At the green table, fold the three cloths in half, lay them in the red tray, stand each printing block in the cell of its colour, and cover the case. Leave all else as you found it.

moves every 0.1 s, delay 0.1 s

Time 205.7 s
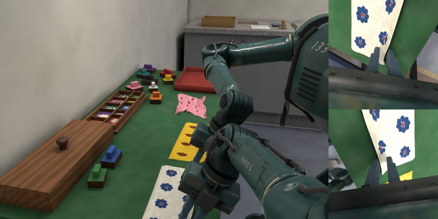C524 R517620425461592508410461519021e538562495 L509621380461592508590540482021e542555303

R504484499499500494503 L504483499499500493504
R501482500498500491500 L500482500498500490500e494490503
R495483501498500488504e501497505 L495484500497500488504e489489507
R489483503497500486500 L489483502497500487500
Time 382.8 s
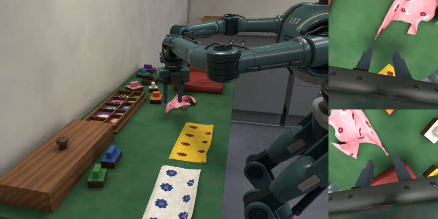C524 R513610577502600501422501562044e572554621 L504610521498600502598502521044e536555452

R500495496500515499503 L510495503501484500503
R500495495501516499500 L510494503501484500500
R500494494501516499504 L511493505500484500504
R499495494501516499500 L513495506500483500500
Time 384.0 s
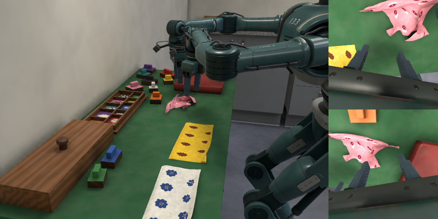C524 R512603568507600500489501599067e568551614 L522603530493600503552501585067e535554454

R499499492501514499500 L517499510500485500500
R499499493501512500500 L515499509500487501500
R500500494501511500503 L514499508501489501503
R500500494500510500500 L512500508501491500500
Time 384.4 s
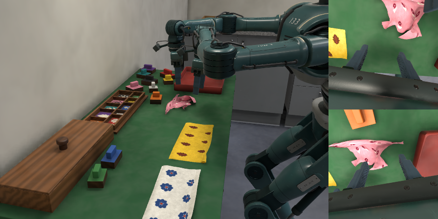C524 R511603565508600499509500600070e567551611 L529603535492600502533501594070e534554458

R499500495500508499500 L511500507500492500500
R499500496500505499500 L507500505500494500500
R500500498500502500500
hold
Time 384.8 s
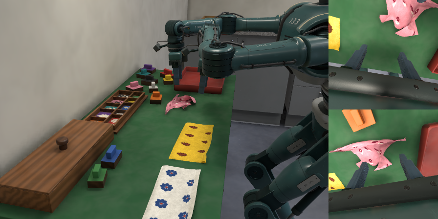C524 R511603563509600499519500598070e566551609 L533603537491600502524500597070e534555461

L500500500
R500500500500500500505 L500500500500500500503
R499501500 L501500500499502500500
R499502501500501500500 L502500500498506500493
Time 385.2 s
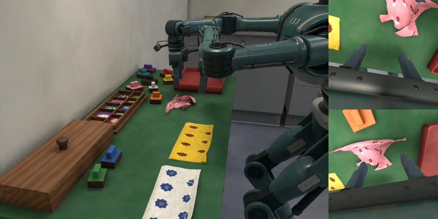C524 R511603563508600498519500598075e566551610 L533603537491600502523500597073e534555461

R498504502 L502500501498509501500
R497505502500501500505 L502500501497510501493
R497506502500502500500 L503500501496512501500
R497506502500502500506 L503501502496514501496
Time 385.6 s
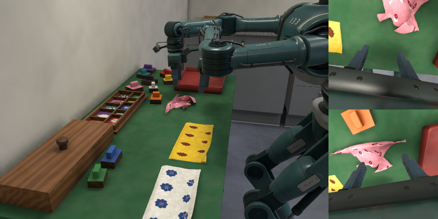C524 R510605564508600498521500598080e566552609 L534603537490600499535504593063e534554463

R497506503500502500500 L502501502496516502500
R496507502500503500505 L502501502495518502496
R496508502500503500500 L502501502495519502500
R497507502500502500505 L501501502495519502496e500493510
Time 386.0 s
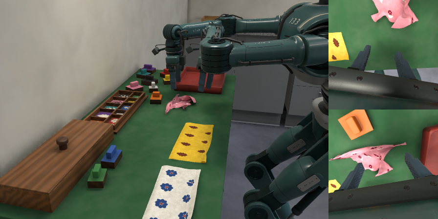C524 R509607565508600498524500597091e566553609 L535603538488599496554510584055e533553466

R497507502500502500500e500503499 L501501502495518502500
R497507502500503500504e500506499 L501501503495517502497e500494508
R498508501500503500500 L500502503495516502500
R499504501500502500504 L499500503495516502497
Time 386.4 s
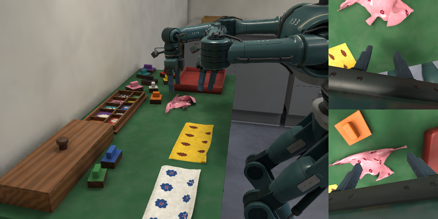C524 R507611566509600498528500596100e566555608 L535604539483598491575519563048e533551469

R500506501500502500500 L501502503496516501500
R499506501500502500500 L500502503496515501497
R499506500 L499502503497516502500
R500506500500501500500 L498503504499517503500
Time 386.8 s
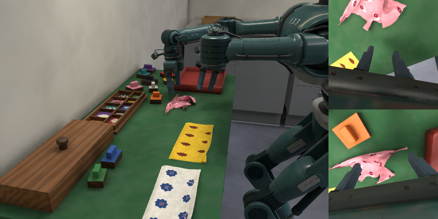C524 R507613566509600497531500595104e566556608 L535604541479597490587524543042e533549472

R500506500 L498505505500518503500
R500507500 L496507506500518503495
R500507499 L495509507500519503500
R500507499 L493510507500519503500
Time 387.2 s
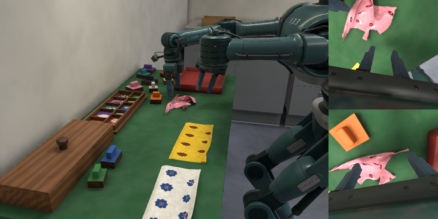C524 R507615566509600497531500595104e566557607 L534606542473596494594528522037e533549472

R500505500500501501500 L493510507500518503500
R500505500 L493509507500517502496e500499498
R500505500 L493509506500515502500
R500504500 L493508505500513502500
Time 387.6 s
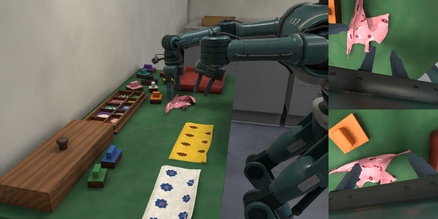C524 R507618566508600497532500595104e566559607 L531610545469595502595531496033e533550471

R500503500 L495507504500511502500
R500503500 L496506504500509502500
L497504503501506501500
R500501500 L498502501500502500503
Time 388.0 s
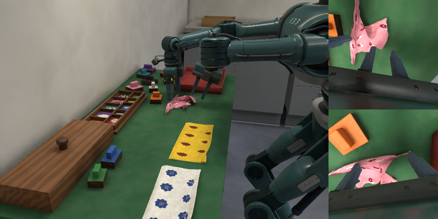C524 R507619566508600497532500595104e566559607 L529613547467594507592534480033e533551471

L500500500500500500500
L501499500500500500496
hold
L500500500
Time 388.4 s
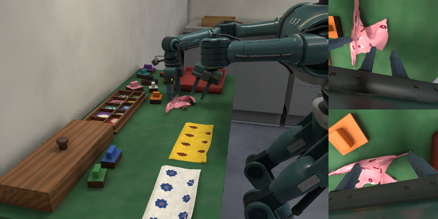C524 R507620566508600497532500595104e566559607 L529614548467594508591534478032e533551470

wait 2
R500502500 L499503501
R500504500 L497506502
R500507500 L496509502
R500507500 L496511501
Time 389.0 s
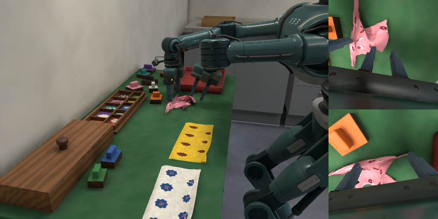C524 R507621566508600497532500595104e566560607 L528615548467594508591534478032e533552471

R500507500 L496512501
R500506500 L495511501
R500506500 L496509501
R500505500 L498508501
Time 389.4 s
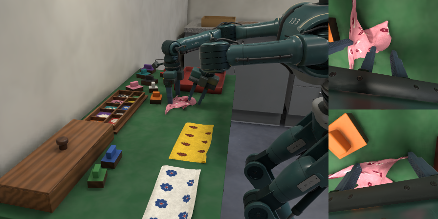C524 R507623566508600497532500595104e566561607 L526620549467594508591534478032e533554471

R500505500 L499505500
L499502500
hold
L499501500
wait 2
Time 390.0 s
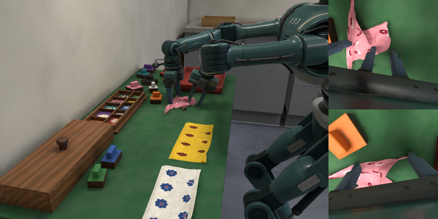C524 R507623566508600498532500595104e566561606 L526622549467594508591534478032e534556471

hold
hold
hold
hold
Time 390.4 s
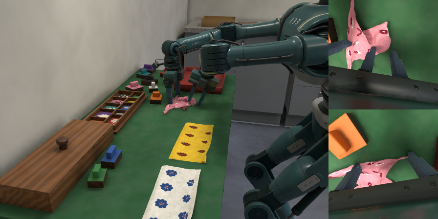C524 R507623566508600498532500595104e566561606 L526622549467594508591534478032e534556471

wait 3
L499501500500500500495
hold
hold
L499501500500500500496
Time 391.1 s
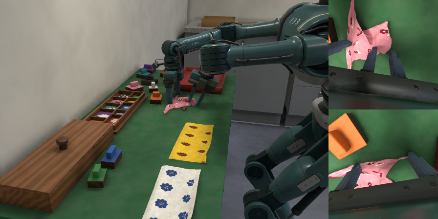C524 R507623566508600498532500595104e566561606 L526622549467594508591534478027e534556471

hold
L500501500500500500494
hold
hold
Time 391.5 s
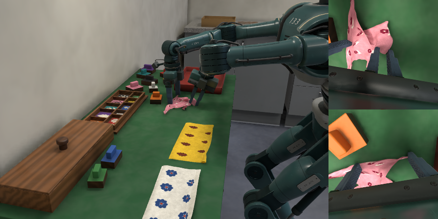C524 R507623566508600498532500595104e566561606 L525622549467594508591534479017e534556471

hold
L499501500500500500496
hold
hold
hold
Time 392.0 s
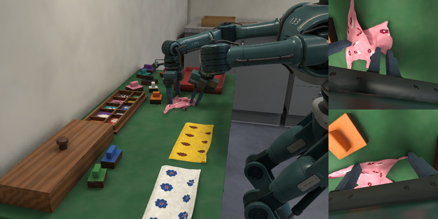C524 R507623566508600498532500595104e566561606 L525622548466594508591534478013e534556471

L500500500500500500496
hold
hold
L499501500
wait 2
L500501500500500499495
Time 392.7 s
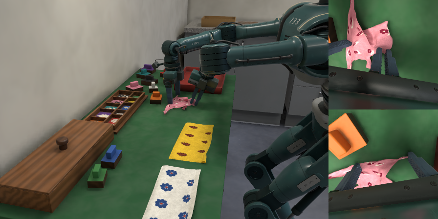C524 R507623566508600498532500595104e566561606 L525622548466594508591535479008e534556471

hold
L499501500500500500500
hold
hold
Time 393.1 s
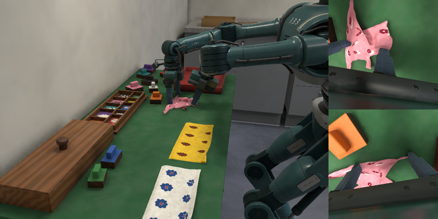C524 R507623566508600498532500595104e566561606 L526622548467594508592534479000e534556471

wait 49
L498499502
L497497503
L496498503
L495501503
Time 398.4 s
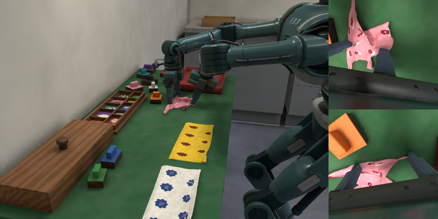C524 R507623566508600498532500595104e566561606 L525622549467594508591534479000e534556472

L496505503
L498507502
L499507501
L499508500
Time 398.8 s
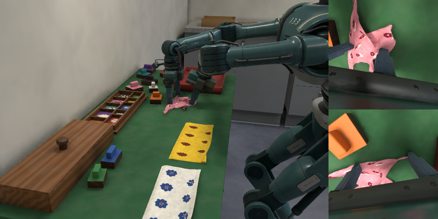C524 R507623566508600498532500595104e566561606 L524623550467594508591534479000e534556473

hold
hold
L503508500
L506508501
L511508502
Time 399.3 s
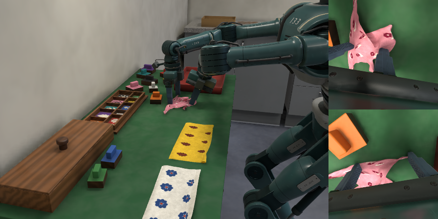C524 R507623566507600498532500595104e566561606 L524623550466594508591535479000e534557472

L515508503
L516508504e501502508
L515508505e501502509
L516508508e501503510
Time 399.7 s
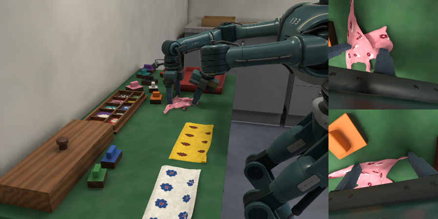C524 R507623566508600498532500595104e566561606 L526623551465593508591536479000e534557474

L515508509
L514508510
L511508509
L509508507
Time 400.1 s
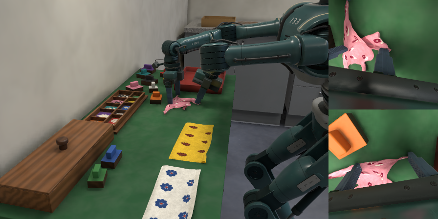C524 R507623566508600498532500595104e566561606 L530623554464593507591536479000e534557478

hold
hold
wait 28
L507508505
L509507508
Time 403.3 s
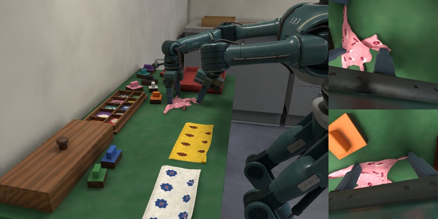C524 R507623566507600498532500595104e566561606 L531623555465593507591536479000e534557479

L511507512
L511506514
L511506515
L509506516
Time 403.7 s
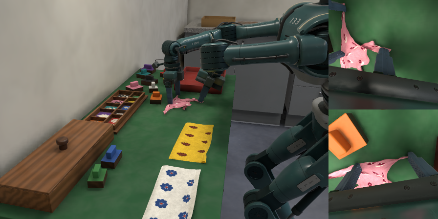C524 R507623566507600498532500595104e566561606 L534623558465593507591535479000e535557483

L507506516
L506506516
L505506517
L504506517
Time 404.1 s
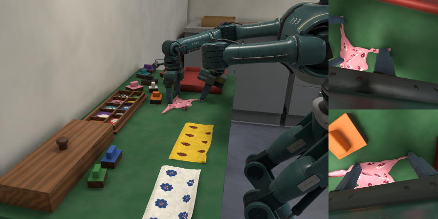C524 R507623566507600498532500595104e566561607 L536623564466594507591535479000e536558488

L502506518
L499506517
L497506515
L497506512
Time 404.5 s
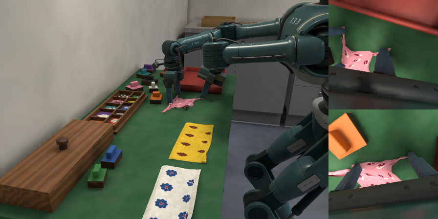C524 R507623566507600498532500595104e566561606 L536623568466594507591535479000e538559494

L497506508
hold
L499506503
hold
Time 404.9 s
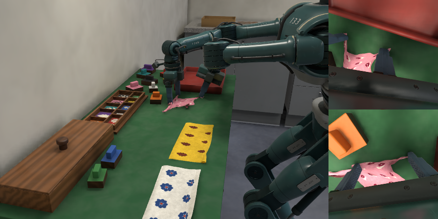C524 R507623566507600498532500595104e566561606 L536623572466594507591534478000e538559496

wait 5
L500501502
L500496501501500500507
L500492500501497500500
L500490498500493499512
L499491497500489498500
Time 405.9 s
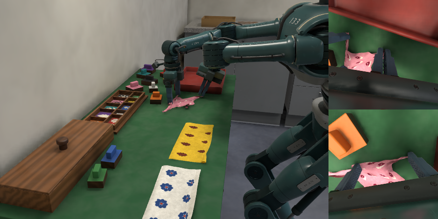C524 R507623566508600498532500595104e566561606 L536621572466594507592534481009e538558496

L499491496500486498513e500493502
L498492494500483498500
L499493494499482498514
L499495493499481498500
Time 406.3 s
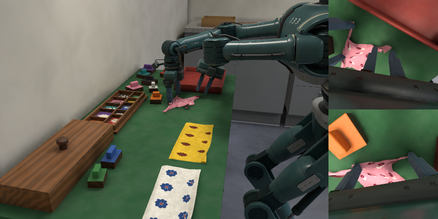C524 R507623566508600498532500595104e566561606 L535617570468595500595532502030e538556497

L499496493500481498509
L498498494502483498500
L498500495504485498506
L498501496506486497500
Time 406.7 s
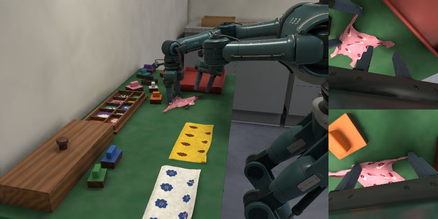C524 R507623566508600498532500595104e566561606 L535615568472596494592528526048e538557497

L497501497507486497507
L496501497508486498500
L495501497508486498507
L495501497508486497500
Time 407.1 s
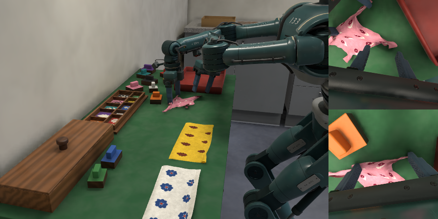C524 R507623566508600498532500595104e566561606 L534615566476597499585522547061e537559493

L494501497508485497507
L493502496509484497500
L494501497509484497506
L494501497509484498500e498505486
